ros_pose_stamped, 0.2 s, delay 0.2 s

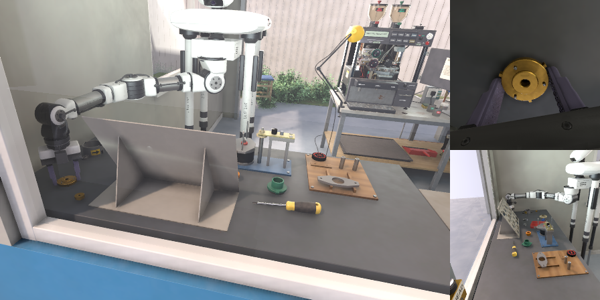R 840 -332 14, 0 0 -100, -71 70 0, 57. Base. Camera 1501 337 517, -89 -18 -43, -22 97 4
pose: {position: {x: 0.8400, y: -0.3316, z: 0.0144}, orientation: {x: -0.387, y: 0.922, z: 0.000, w: 0.001}}
gripper: {position: 0.0574}
base: {forward: 0.0000, left: 0.0000, turn_left: 0.000}

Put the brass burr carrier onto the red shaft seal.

pose: {position: {x: 0.8399, y: -0.3307, z: 0.1023}, orientation: {x: -0.387, y: 0.922, z: 0.000, w: 0.001}}
gripper: {position: 0.0397}
base: {forward: -0.0001, left: 0.0001, turn_left: 0.000}
